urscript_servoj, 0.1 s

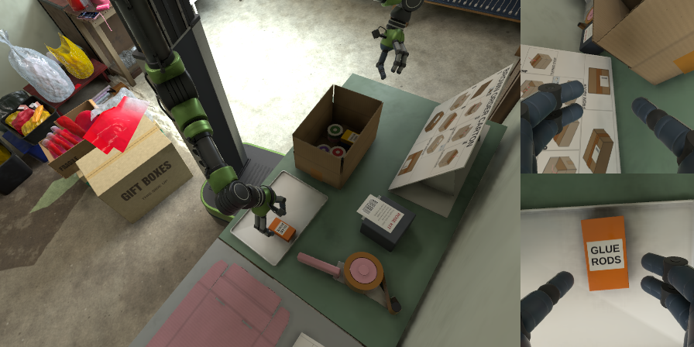R joints 37 -3 73 42 -81 48, 417 -359 61, 25 -5 -97, -19 -98 0, 61, tips 0 -40 145, 12 39 147, -12 39 146. L joints 22 30 43 25 -97 -78, 588 239 206, 25 -87 -43, -61 20 -76, 44, tips 0 31 145, 12 -29 146, -12 -30 146. Torso joints 821. Base. Camera 698 -684 1007, -36 41 -84, 88 44 -16
servoj([0.6384, -0.0450, 1.2761, 0.7389, -1.4182, 0.8415]) # right
rq_move(131) # right
set_thumb([0.000, -0.040, 0.145]) # right
set_index([0.012, 0.039, 0.147]) # right
set_middle([-0.012, 0.039, 0.146]) # right
servoj([0.3811, 0.5150, 0.7512, 0.4392, -1.6965, -1.3568]) # left
rq_move(167) # left
set_thumb([0.000, 0.031, 0.145]) # left
set_index([0.012, -0.029, 0.146]) # left
set_middle([-0.012, -0.030, 0.146]) # left
set_torso([0.821])
set_base([0.000, 0.000, 0.0000])

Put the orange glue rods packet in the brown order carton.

servoj([0.6382, 0.0008, 1.1224, 0.7532, -1.3372, 0.7670]) # right
rq_move(134) # right
set_thumb([0.000, -0.038, 0.145]) # right
set_index([0.012, 0.037, 0.147]) # right
set_middle([-0.012, 0.037, 0.146]) # right
servoj([0.3810, 0.5156, 0.7503, 0.4390, -1.6963, -1.3567]) # left
rq_move(166) # left
set_thumb([0.000, 0.032, 0.145]) # left
set_index([0.012, -0.030, 0.147]) # left
set_base([0.000, 0.000, 0.0002])
